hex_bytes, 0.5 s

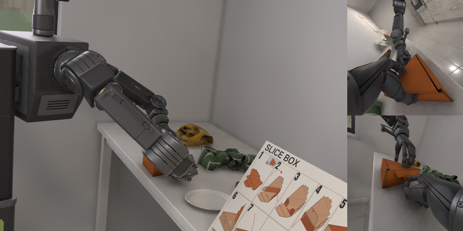R 44 610 1591, -35 84 41, 30 -32 90, 0, tips 28 66 80, 24 91 102, 5 34 53, -8 32 49, -19 32 46. L 16 552 1706, 8 98 -17, -43 19 88, 65, tips 12 -3 105, 18 -79 106, 3 -82 105, -10 -74 102, -23 -75 92. Base. Camera 1469, 2 23 97, 99 -10 0

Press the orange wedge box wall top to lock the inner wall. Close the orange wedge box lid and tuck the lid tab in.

80F81080B800800800FFF80080080080D8067FB800800800800800800800800800800800800800800800381800800800800800800800800800800800800800800800800800800
